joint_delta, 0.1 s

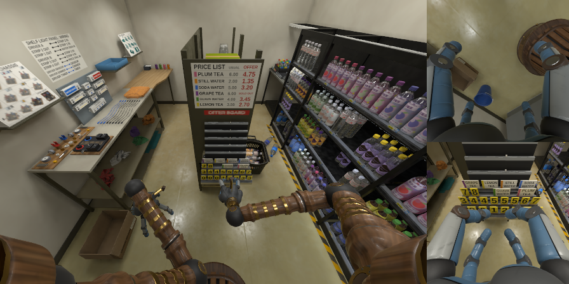R joints 45 60 -135 121 -19 -87 -119, 592 -96 160, 85 0 -53, -37 -71 -60, 52, tips 0 -36 179, 36 0 179, 0 36 179, -36 0 178. L joints 101 -25 -65 121 -24 -108 44, 445 354 98, 0 0 -100, 0 -100 0, 195, tips 0 110 179, 110 0 179, 0 -110 179, -110 0 179. Torso joints 543. Base. Head 0 43. Camera 118 -1 973, 73 0 -68, 0 -100 0

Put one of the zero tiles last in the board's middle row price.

R456475529443491507503501t500499500i500500500m500500500r500500500 L500500500500500499500500 B500500500 E500500
